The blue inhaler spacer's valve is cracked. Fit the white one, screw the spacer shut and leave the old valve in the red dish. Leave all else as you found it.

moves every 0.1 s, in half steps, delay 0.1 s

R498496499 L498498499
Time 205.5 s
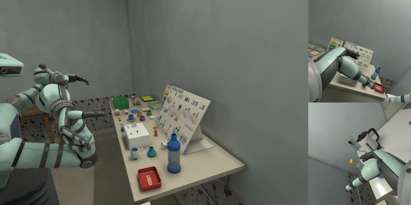C518 R460545341598514489484538409081t513490603i518589604m503590605e425600390 L405534441567535435428510431081t513510603i518411604m503411605e333539520

R498494499 L498494499
R496486499e490488509 L496484499e496490499
R495474497e483476513 L495474497e491478498
R493464498501500498500e479468507 L493464498e489468497
R493458498e479464505 L493458498501500498500e486466495
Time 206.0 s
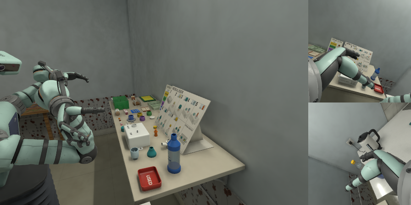C518 R460541341598514489484538409081t513490603i518589604m503590605e424596392 L405530441567535435428510431081t513510603i518411604m503411605e332536519

R495450497e481454507 L495450497e486460495
R498448499e483452504 L498450499500500500500e488460495
R500452500e482458501 L500454500e488462495
R500456500e481464497 L500456500e489462497
R498456500e483462498 L498454500e491462496
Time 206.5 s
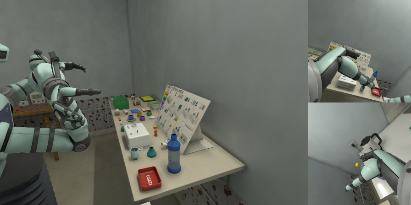C518 R459528340598514489485539409081t513490603i518589604m503590605e419583394 L404517440567535435428511431081t513510603i518411604m503411605e329524517

R498458499e485464498 L498458499e491464496
R498458499e485464498 L498458499e493464496
R498456499e485462498 L498456500e491462496
R498458500e485464498 L498460500e491462498
R498460500e487464497 L500460498e493462498
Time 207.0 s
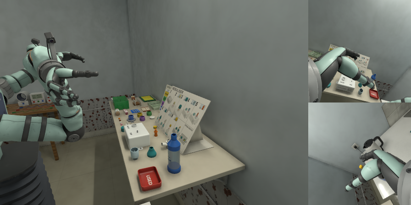C518 R459518340598514489485539409081t513490603i518589604m503590605e415572393 L404507440567535435428510431081t513510603i518411604m503411605e326513516

R498460499e487464499 L500460498e495464497
R500458498e489462499 L498458500e495464497
R500458500e489460499 L498456500e495462497
R498458500e490460501 L498458499e495462497
R498458499e490462501 L498460499e498464499
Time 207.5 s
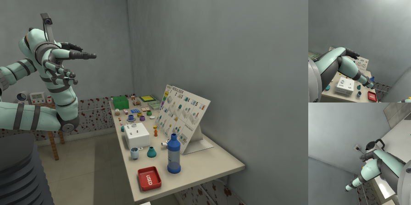C518 R460506341598514489485539409081t513490603i518589604m503590605e412561393 L405495441567535435428510431081t513510603i518411604m503411605e324502515

R498458499e490460501 L500460500e498464499
R500460500e490462501 L500458500e498462499
R500460500e490462502 L498458500e498462499
R498458499498500500500e492460502 L498460500e498462499
R498460499e493460504 L500462498e500464498
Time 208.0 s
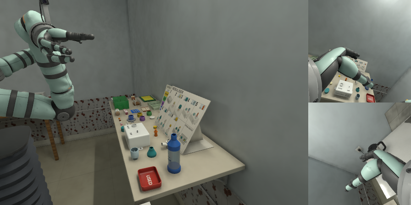C518 R460496341598514489485539409081t513490603i518589604m503590605e409549394 L405485441567535435428510431081t513510603i518411604m503411605e323491515

R498466499e491466504 L498466499e502468500
R498474500e488474501 L498474499e500474502
R498486500e490484502 L498484499
Re497494503 L498494499499500502500
hold
